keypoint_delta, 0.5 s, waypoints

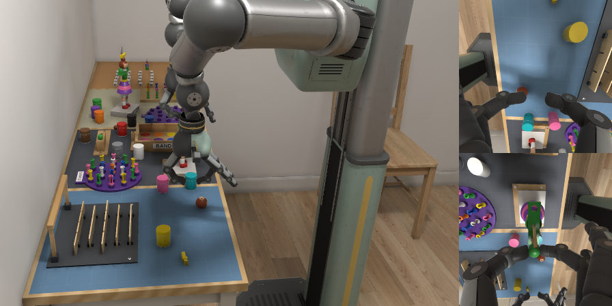R -103 536 1293, 6 100 -1, 97 -5 24, 11, tips 0 -17 129, 23 78 145, 0 12 131, -23 78 145. L -64 611 1054, 0 100 1, -99 0 -12, 24, tips 0 22 129, 23 -103 129, 0 -20 130, -23 -100 132. Base. Camera 723, 2 44 90, 100 -5 0

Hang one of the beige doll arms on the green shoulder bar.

R501512500510499502489500497t500504498i500501500m500493497r500501500 L500500500505500500496500499t500500500i500499500m500500500r500496497 B500500500
